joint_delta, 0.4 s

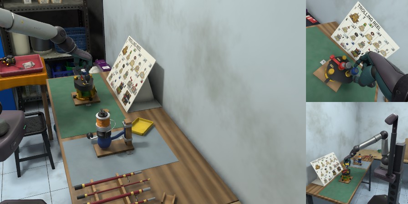R joints -80 14 -28 102 -16 32 36, 379 394 175, 0 0 -100, 88 48 0, 15, tips 9 26 124, 21 66 126, 6 45 69, -10 42 62, -21 40 56. Torso joints 575. Base. Camera 639 -1053 794, 5 88 -48, 100 -5 3

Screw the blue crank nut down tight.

R500500500500500500500485t498516499i504484498m500500499r500500500l500500500
